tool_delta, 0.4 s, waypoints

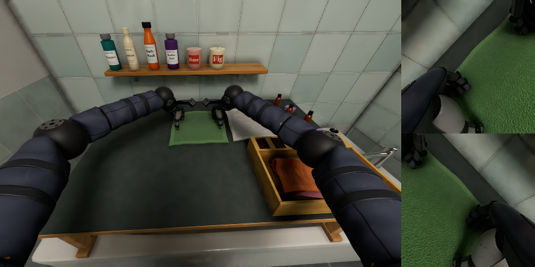R 82 444 622, 0 100 3, -25 -3 97, 62, tips 15 8 124, 21 85 125, 4 86 126, -13 86 121, -28 88 109. L -104 445 613, -1 100 3, -15 2 -99, 62, tips 15 -8 125, 21 -85 125, 4 -86 125, -13 -86 122, -27 -85 110. Base. Head 0 40. Camera 462, 0 64 77, 100 0 0

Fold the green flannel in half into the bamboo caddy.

R500501505500500500499t500501500i500499500r500497500l500498500 L500499505500500500498t500499500i500502500m501502500r500502500l500499499 E501501
